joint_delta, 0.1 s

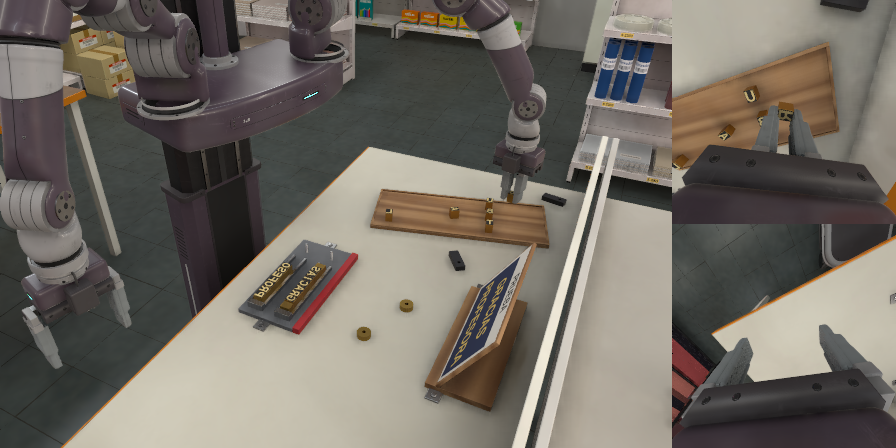R joints 55 48 7 102 0 24 -55, 293 -520 174, -1 1 -100, 0 100 1, 94. L joints 25 56 37 56 -1 31 -113, 478 381 72, 0 1 -100, 100 3 0, 19. Torso joints 890. Base. Camera 945 -686 751, -57 59 -57, 73 69 -2

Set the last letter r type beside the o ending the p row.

R500500500500501500499500 L454421565585505433743481 B500500500
